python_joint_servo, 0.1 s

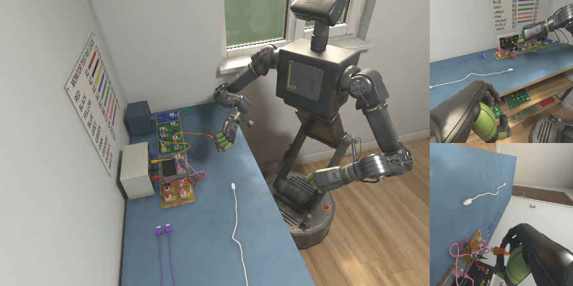R joints 36 38 -52 127 3 -73 -14, 508 -139 161, 73 -43 -54, 51 86 0, 5, tips 17 33 107, 19 59 108, 7 46 63, -10 44 55, -22 41 51. L joints 6 40 14 114 85 -95 -3, 362 260 136, -29 -42 -86, -82 57 0, 15, tips 17 -26 107, 17 -68 108, 7 -44 74, -10 -40 66, -21 -39 60. Torso joints 426. Base. Camera 1031 528 898, -47 -60 -65, -74 67 -9
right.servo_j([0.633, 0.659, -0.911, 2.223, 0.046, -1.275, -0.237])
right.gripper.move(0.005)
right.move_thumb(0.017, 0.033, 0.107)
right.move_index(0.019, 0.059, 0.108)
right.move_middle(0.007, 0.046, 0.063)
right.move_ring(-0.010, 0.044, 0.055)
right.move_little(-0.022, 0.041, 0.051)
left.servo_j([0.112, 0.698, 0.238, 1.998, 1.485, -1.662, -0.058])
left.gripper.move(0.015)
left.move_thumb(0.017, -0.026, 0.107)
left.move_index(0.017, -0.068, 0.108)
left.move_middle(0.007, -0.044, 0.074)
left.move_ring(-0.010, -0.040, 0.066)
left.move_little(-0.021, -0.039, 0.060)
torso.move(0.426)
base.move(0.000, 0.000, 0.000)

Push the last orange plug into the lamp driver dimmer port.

right.servo_j([0.684, 0.622, -0.903, 2.160, 0.083, -1.266, -0.263])
right.gripper.move(0.000)
right.move_thumb(0.017, 0.040, 0.104)
right.move_index(0.020, 0.051, 0.104)
right.move_ring(-0.010, 0.043, 0.056)
left.gripper.move(0.016)
left.move_thumb(0.017, -0.025, 0.107)
left.move_index(0.018, -0.068, 0.108)
left.move_middle(0.007, -0.044, 0.073)
